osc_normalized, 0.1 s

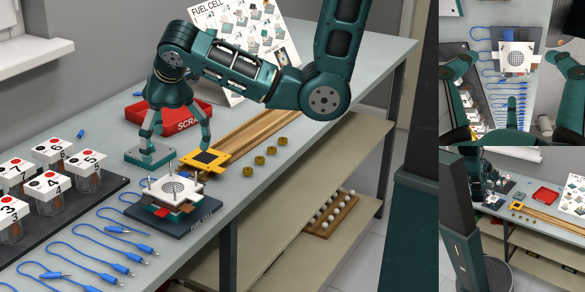R 396 113 158, 1 0 -100, -88 47 -1, 118, tips 0 -67 153, 58 34 153, -58 34 153. Base. Camera -341 933 744, 53 -70 -48, -80 -60 0

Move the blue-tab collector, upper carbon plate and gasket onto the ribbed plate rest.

[-0.016, 0.009, -0.122, 0.000, 0.000, 0.000, -0.60, 0.000, 0.000, 0.000, 0.000, 0.000, 0.000, 0.000, 0.000, 0.000, 0.000, 0.000, 0.000]
